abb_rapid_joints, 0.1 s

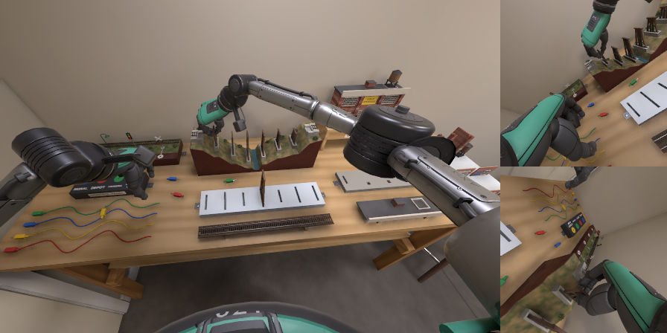R joints 78 11 -80 55 92 -49 -61, 626 61 1045, 41 -1 -91, 0 100 -1, 0, tips 15 39 124, 23 54 125, 6 54 125, -10 43 56, -22 42 51. L joints 15 56 -18 138 37 -88 47, 398 213 1068, 1 -1 -100, -100 0 -1, 34, tips 14 -13 125, 15 -80 126, 7 -44 74, -10 -41 66, -21 -39 60. Torso joints 379. Base. Head -6 46. Camera 89 -8 1437, 68 -7 -73, -10 -99 0
T_ROB_R: MoveAbsJ [78.5,10.6,-80.2,54.9,91.9,-48.6,-61.1], vmax, fine, tool0;
T_ROB_R: g_MoveTo 0.1;
T_ROB_R: Set_thumb [14.6,38.9,123.9];
T_ROB_R: Set_index [23.4,53.9,125.3];
T_ROB_R: Set_middle [5.8,54.2,125.1];
T_ROB_R: Set_ring [-10.4,43.0,55.6];
T_ROB_R: Set_little [-21.8,41.7,50.8];
T_ROB_L: MoveAbsJ [15.5,55.9,-18.1,138.0,37.4,-88.3,47.3], vmax, fine, tool0;
T_ROB_L: g_MoveTo 33.5;
T_ROB_L: Set_thumb [14.4,-13.2,124.6];
T_ROB_L: Set_index [14.8,-79.8,125.7];
T_ROB_L: Set_middle [6.5,-43.5,73.8];
T_ROB_L: Set_ring [-9.7,-40.5,66.2];
T_ROB_L: Set_little [-21.0,-39.2,59.5];
Set_torso [378.6];
Set_base [0.0,0.0,0.0];
Set_head [-5.9,46.0];

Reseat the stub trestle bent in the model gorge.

T_ROB_R: MoveAbsJ [77.6,10.0,-78.6,52.5,94.1,-49.2,-63.7], vmax, fine, tool0;
T_ROB_R: g_MoveTo 0.0;
T_ROB_R: Set_thumb [15.6,47.3,121.0];
T_ROB_R: Set_index [22.3,48.9,123.4];
T_ROB_R: Set_middle [5.6,49.7,122.8];
T_ROB_R: Set_ring [-10.2,42.5,55.6];
T_ROB_R: Set_little [-21.2,41.1,51.6];
T_ROB_L: MoveAbsJ [16.1,55.7,-18.7,137.9,37.1,-88.8,47.2], vmax, fine, tool0;
T_ROB_L: g_MoveTo 33.7;
T_ROB_L: Set_thumb [14.5,-14.1,124.6];
T_ROB_L: Set_index [14.9,-80.0,125.7];
T_ROB_L: Set_middle [6.6,-43.5,73.9];
T_ROB_L: Set_ring [-9.7,-40.7,65.7];
T_ROB_L: Set_little [-20.8,-39.1,59.6];
Set_base [0.0,-0.1,0.0];
Set_head [-5.8,46.0];
